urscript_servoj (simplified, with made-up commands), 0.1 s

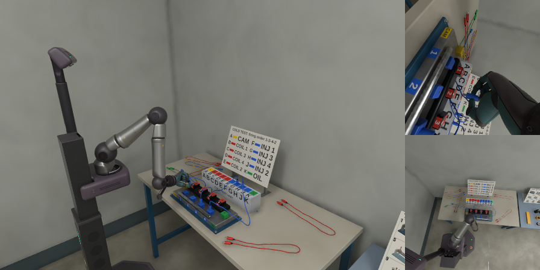R joints 34 58 -19 123 -58 -85 -64, 455 -219 148, 80 -41 -43, 47 88 3, 2, tips 17 33 106, 19 56 109, 7 45 63, -10 43 56, -22 42 51. Torso joints 804. Base. Camera -264 -1324 903, 56 76 -32, 79 -61 -4
servoj([0.5995, 1.0151, -0.3242, 2.1484, -1.0184, -1.4763, -1.1137])
rq_move(250)
set_thumb([0.017, 0.033, 0.106])
set_index([0.019, 0.056, 0.109])
set_middle([0.007, 0.045, 0.063])
set_ring([-0.010, 0.043, 0.056])
set_little([-0.022, 0.042, 0.051])
set_torso([0.804])
set_base([0.000, 0.000, 0.0000])

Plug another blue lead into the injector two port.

servoj([0.6018, 1.0561, -0.3152, 2.1177, -0.9849, -1.4698, -1.1339])
rq_move(255)
set_thumb([0.017, 0.042, 0.103])
set_index([0.021, 0.043, 0.101])
set_ring([-0.010, 0.043, 0.055])
set_little([-0.021, 0.041, 0.051])
